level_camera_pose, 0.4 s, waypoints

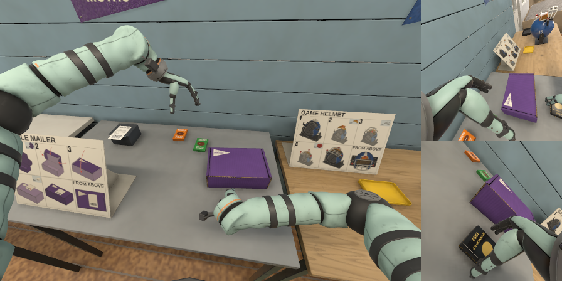R 55 560 252, 0 100 0, 22 0 98, 80, tips 13 -7 104, 18 86 105, 3 86 105. L -86 248 442, 17 94 -31, -74 -9 -67, 81, tips 13 10 103, 18 -88 105, 3 -89 106. Base. Head 9 35. Camera 598, -1 67 74, 100 2 0
R514640313500600500522500598080t500500500i500500500m500500500 L478562361517594469426491433081t500500500i500500500m500500500 B500500500 E500500

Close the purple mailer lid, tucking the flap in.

R514646313500600500522500598055t500514500i500488500m500486500 Li500499500m501500499
